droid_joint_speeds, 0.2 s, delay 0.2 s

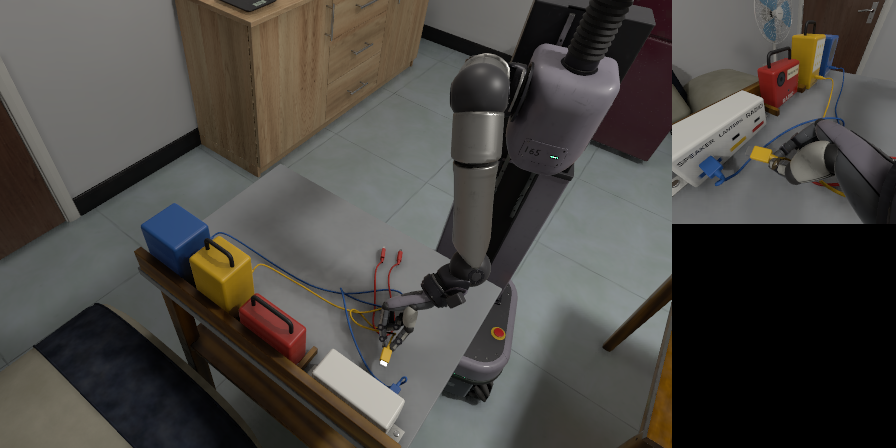R joints 119 2 16 102 68 54 37, 567 -172 43, 71 5 -70, -7 -99 -14, 0, tips 13 34 103, 14 47 105, 5 38 52, -8 36 46. Torso joints 707. Base. Camera 992 -169 788, -65 -20 -73, -36 93 7

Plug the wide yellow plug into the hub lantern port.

[-0.14, 0.03, 0.07, -0.32, 0.21, 0.04, 0.00, 1.00, 0.000, 0.000, 0.000, 0.000, 0.000, 0.000, 0.000, 0.000, 0.000, 0.000, 0.000, 0.000, 0.000, 0.000, 0.000, 0.00]
